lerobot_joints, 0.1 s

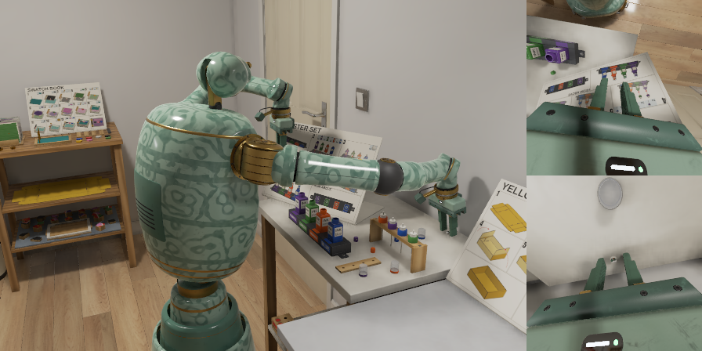R joints 90 41 -87 50 107 -85 49, 663 -417 18, 18 -4 -98, 25 97 1, 32. L joints 126 34 -100 116 142 -102 92, 422 111 202, 0 -1 -100, 32 95 -1, 24. Torso joints 257. Base. Camera -589 -1201 691, 55 77 -33, 81 -59 -3
{"right_j1.pos": 90.2, "right_j2.pos": 41.0, "right_j3.pos": -86.8, "right_j4.pos": 50.0, "right_j5.pos": 107.0, "right_j6.pos": -85.2, "right_j7.pos": 49.0, "right_grip.pos": 29, "left_j1.pos": 125.8, "left_j2.pos": 33.7, "left_j3.pos": -99.7, "left_j4.pos": 115.8, "left_j5.pos": 142.0, "left_j6.pos": -101.9, "left_j7.pos": 92.2, "left_grip.pos": 22, "t1.pos": 256.5, "forward.pos": 0.0, "left.pos": 0.0, "turn_left.pos": 0.0}

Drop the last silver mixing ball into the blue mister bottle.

{"right_j1.pos": 90.2, "right_j2.pos": 41.1, "right_j3.pos": -86.8, "right_j4.pos": 50.1, "right_j5.pos": 107.0, "right_j6.pos": -85.3, "right_j7.pos": 49.0, "right_grip.pos": 0, "left_j1.pos": 125.8, "left_j2.pos": 33.7, "left_j3.pos": -99.7, "left_j4.pos": 115.8, "left_j5.pos": 142.0, "left_j6.pos": -101.9, "left_j7.pos": 92.2, "left_grip.pos": 22, "t1.pos": 256.5, "forward.pos": 0.0, "left.pos": -0.2, "turn_left.pos": 0.0}
